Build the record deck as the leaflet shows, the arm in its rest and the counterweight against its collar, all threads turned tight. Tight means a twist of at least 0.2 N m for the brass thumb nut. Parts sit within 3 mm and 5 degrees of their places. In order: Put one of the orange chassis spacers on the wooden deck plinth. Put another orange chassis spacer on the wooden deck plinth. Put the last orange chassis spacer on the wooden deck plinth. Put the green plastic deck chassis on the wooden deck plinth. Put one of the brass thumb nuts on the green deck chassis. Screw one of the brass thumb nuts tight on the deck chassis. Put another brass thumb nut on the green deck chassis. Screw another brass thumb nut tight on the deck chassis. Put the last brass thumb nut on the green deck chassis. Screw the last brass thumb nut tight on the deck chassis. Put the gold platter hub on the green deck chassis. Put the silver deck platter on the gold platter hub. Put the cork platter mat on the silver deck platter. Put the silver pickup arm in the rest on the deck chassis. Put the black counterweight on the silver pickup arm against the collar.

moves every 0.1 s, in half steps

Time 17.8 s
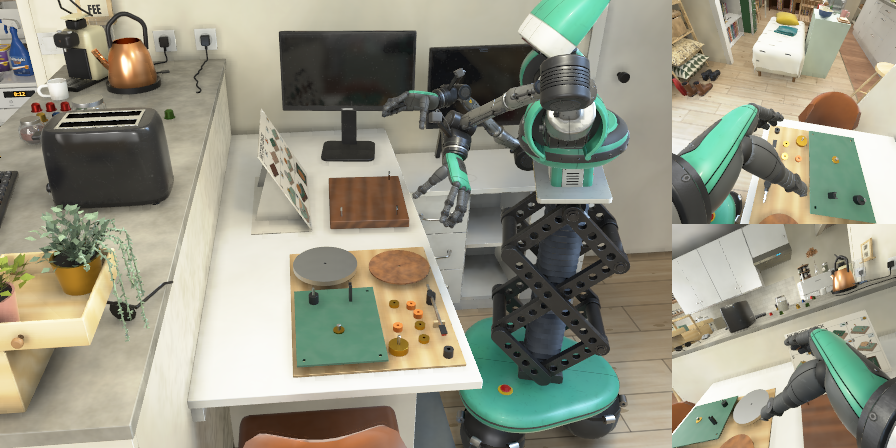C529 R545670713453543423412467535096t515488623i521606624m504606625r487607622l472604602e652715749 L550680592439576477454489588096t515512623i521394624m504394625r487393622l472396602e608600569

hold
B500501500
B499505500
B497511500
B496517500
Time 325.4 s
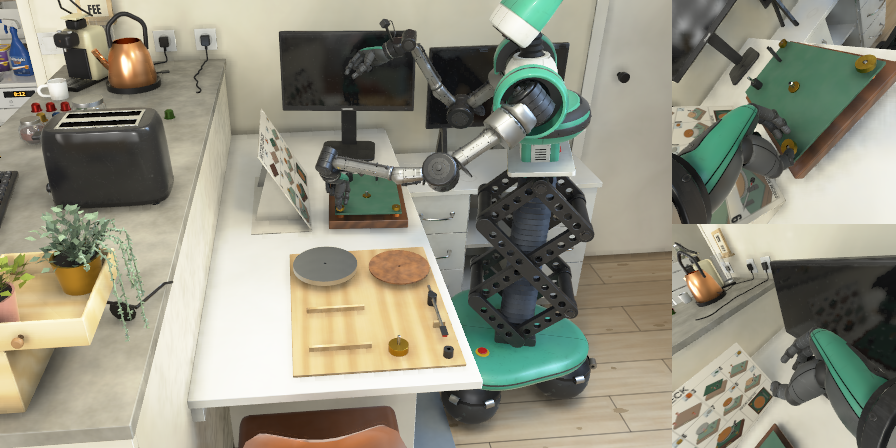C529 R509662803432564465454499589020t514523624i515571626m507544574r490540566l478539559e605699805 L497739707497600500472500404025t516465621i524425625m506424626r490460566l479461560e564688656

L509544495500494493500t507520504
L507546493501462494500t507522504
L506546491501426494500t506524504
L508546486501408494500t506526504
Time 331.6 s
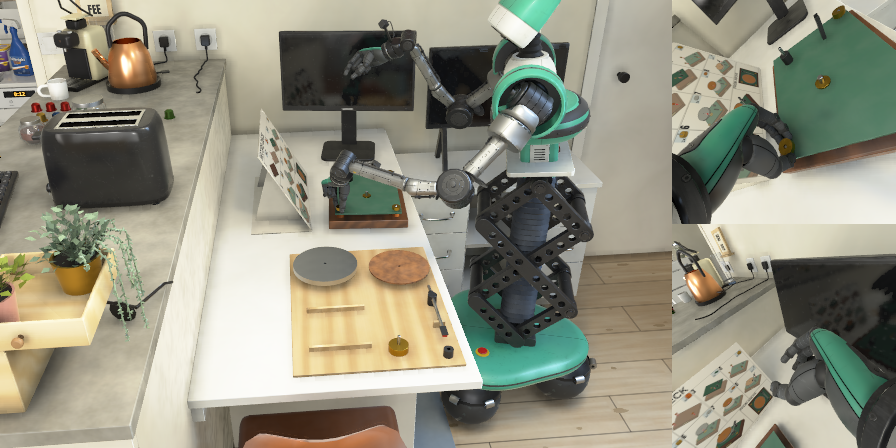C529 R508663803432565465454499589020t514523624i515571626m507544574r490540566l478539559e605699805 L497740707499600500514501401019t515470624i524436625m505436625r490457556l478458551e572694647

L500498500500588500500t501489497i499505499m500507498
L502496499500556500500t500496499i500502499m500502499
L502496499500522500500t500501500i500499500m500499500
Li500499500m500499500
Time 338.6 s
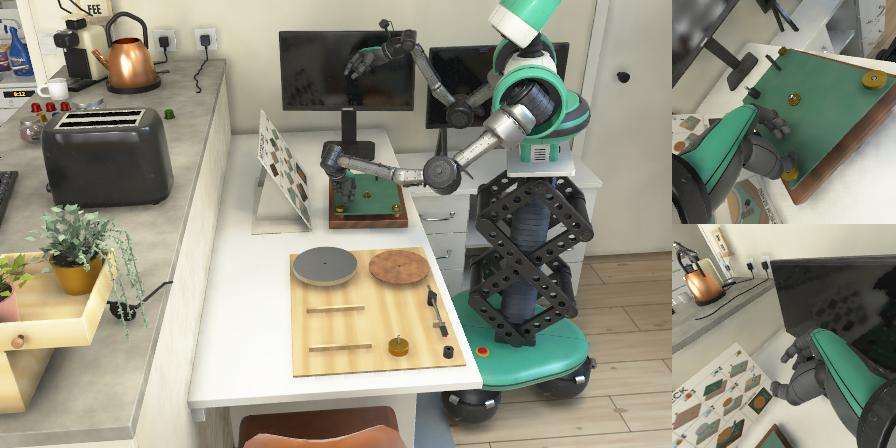C529 R508663803432564465454499589020t514523624i515571626m507544574r490540566l478539559e605699805 L502740713500600501471501404031t521471623i524425625m506425625r490460566l478461559e566691656

L479500478t500508501
L476500484t497509501
L481502484t495510501
L486502481t493508501
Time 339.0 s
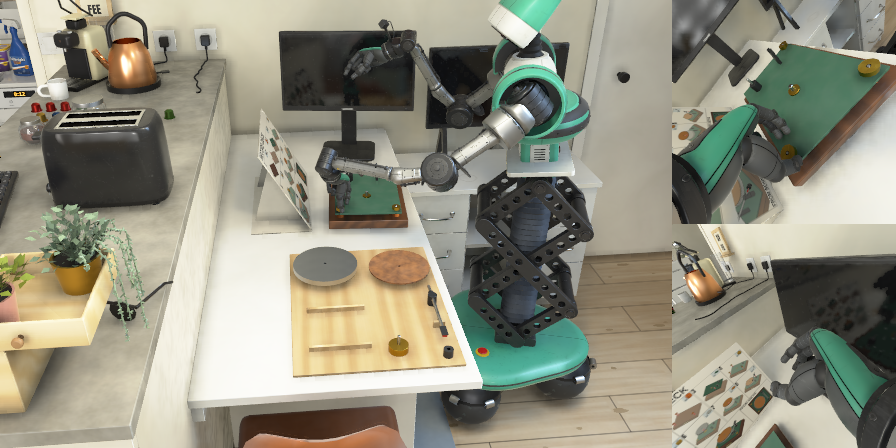C529 R508663803432564465454499589020t514523624i515571626m507544574r490540566l478539559e605699805 L498740709500600501472501404039t523479624i524425625m506425625r490460566l478461559e564688657

Lt494504501
L499498494t495500500
hold
hold
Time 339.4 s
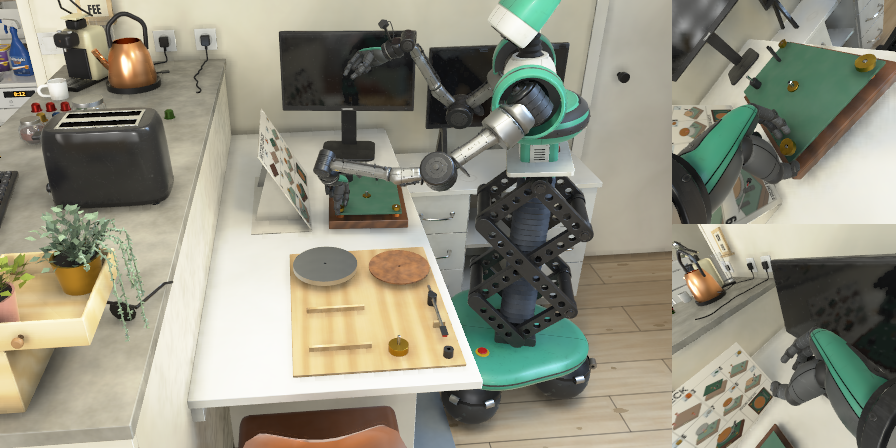C529 R508663803432564465454499589020t514523624i515571626m507544574r490540566l478539559e605699805 L497740707500600501472501404043t516483624i524425625m506425625r490460566l478461559e564688657

L498500501500460500500
L498502501500422500500e551544438
L502500499500406500500
L503498498500406500500
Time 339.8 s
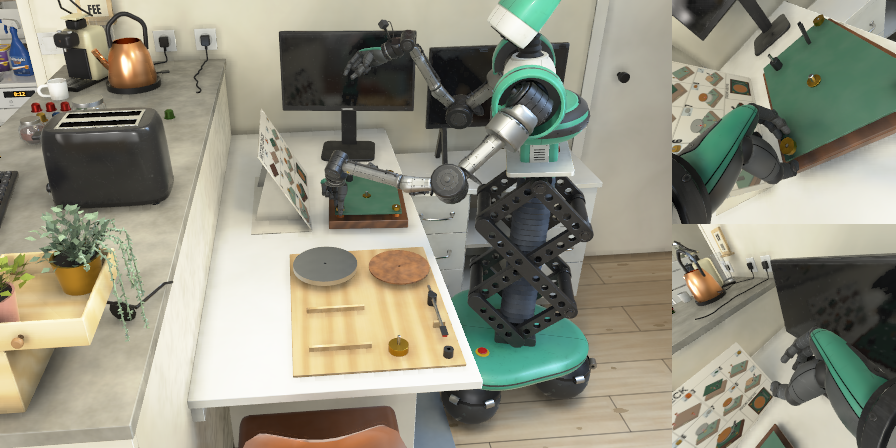C529 R508663803432565465454499589020t514523624i515571626m507544574r490540566l478539559e605699805 L497740707500600500516500401042t515482624i524425625m506425625r490460566l478461559e572694647

L502498499503404501500
L501500502501404502500
L499500503501406502500e543534504
L501500502500406500500
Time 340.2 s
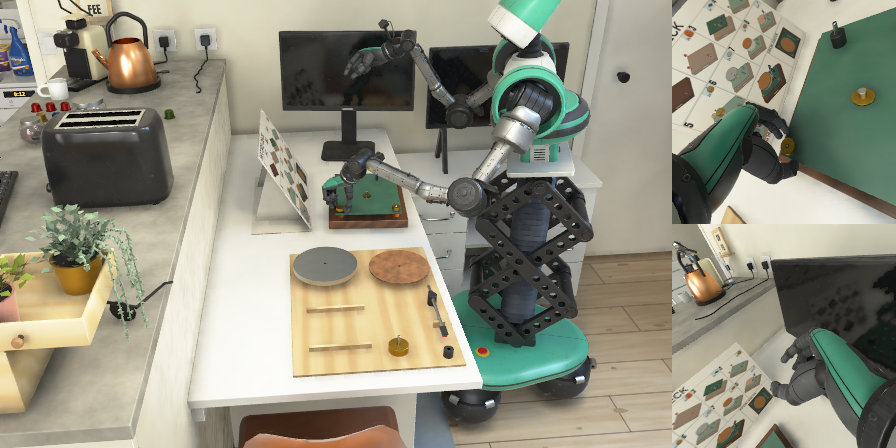C529 R508663803432564465454499589020t514523624i515571626m507544574r490540566l478539559e605699805 L497740707500600501576501435042t515482624i524425625m506425625r490460566l478461559e582701642

L501500502500404500500
L501498502498404501500
L501500502498404501500
L501500502497412499500
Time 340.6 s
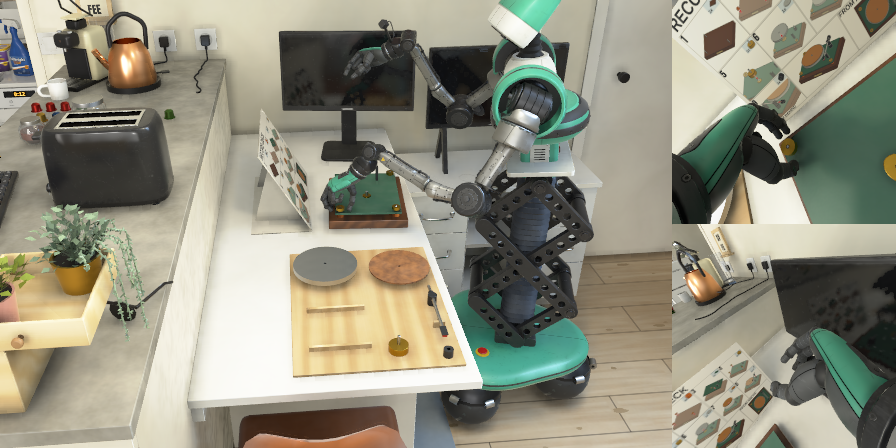C529 R508663803432565465454499589020t514523624i515571626m507544574r490540566l478539559e605699805 L497740707499600501600501499042t515482624i524425625m506425625r490460566l478461559e587708654

L501500502497444499500
hold
hold
hold
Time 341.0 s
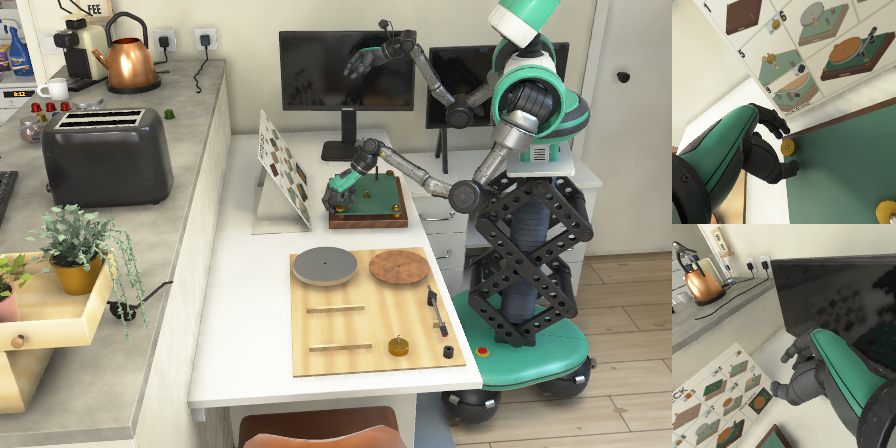C529 R508663803432564465454499589020t514523624i515571626m507544574r490540566l478539559e605699805 L497740707499600500597501523042t515482624i524425625m506425625r490460566l478461559e587709660

L501500502
L503500505t500498500i500501500m500502500
Lt500492500i500507500m500508500
Lt500488500i500511500m500511500
